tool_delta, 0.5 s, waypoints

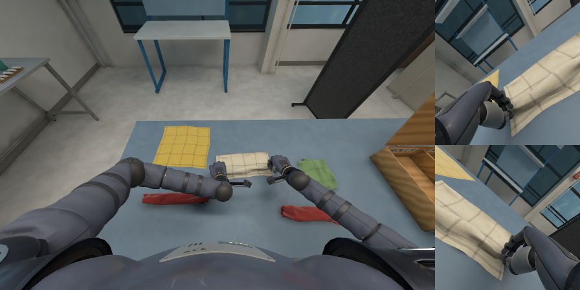R 279 688 351, -2 97 23, -11 -24 97, 0, tips 15 42 122, 21 55 125, 4 55 124, -13 51 122, -28 53 109. L 17 688 319, -3 97 23, 11 23 -97, 0, tips 16 -42 123, 20 -56 125, 4 -55 124, -12 -51 122, -28 -52 109. Base. Head 0 54. Camera 715, 0 81 58, 100 0 0

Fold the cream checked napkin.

R500494504t501507497i500494498m500499500r500500500l500501500 L500507504500500500501t500493498i500507498m500502499r500500500l500500500 B500500500 E500500
